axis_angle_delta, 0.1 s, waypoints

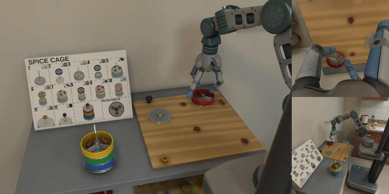R 572 19 146, -1 0 -100, 80 60 -1, 42, tips 0 -31 158, 124 0 138, 0 30 157, -124 0 139. Base. Camera -318 449 744, 81 -16 -56, -20 -98 -1

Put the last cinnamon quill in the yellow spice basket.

position: 2.2 -7.0 -3.6; rotation: 0.20 0.08 -0.98 16.1; gripper: 4.2; thumb: 0.0 0.0 0.0; index: 0.0 0.0 0.0; middle: 0.0 0.0 0.0; ring: 0.0 0.0 0.0
base: 0.0 0.0 0.0
